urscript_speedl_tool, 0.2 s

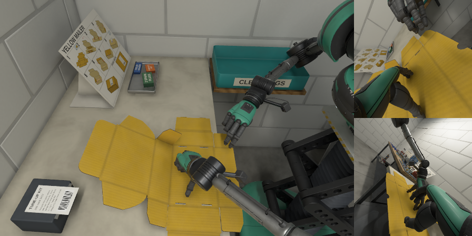R 192 595 513, -40 87 -30, -45 -47 -76, 45, tips 15 17 124, 24 77 125, 6 76 126, -10 40 66, -22 39 60. L 44 657 413, -24 97 3, 3 4 -100, 96, tips 12 12 123, 23 -106 124, 6 -104 125, -10 -41 65, -21 -40 59. Base. Camera 670, 1 69 72, 100 -2 0

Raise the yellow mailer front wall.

speedl(in_tool([0.090, -0.061, 0.062, -0.23, 0.33, 0.58]), a=5) # right
rq_move(136) # right
set_thumb([0.000, 0.000, 0.000]) # right
set_index([0.000, 0.000, 0.000]) # right
set_middle([0.000, 0.000, 0.000]) # right
set_ring([0.000, 0.000, 0.000]) # right
set_little([0.000, 0.000, 0.000]) # right
speedl(in_tool([0.000, 0.000, 0.000, 0.00, 0.00, 0.00]), a=5) # left
rq_move(0) # left
set_thumb([0.000, 0.000, 0.000]) # left
set_index([0.000, 0.000, 0.000]) # left
set_middle([0.000, 0.000, 0.000]) # left
set_ring([0.000, 0.000, 0.000]) # left
set_little([0.000, 0.000, 0.000]) # left
set_base([0.000, 0.000, 0.00])
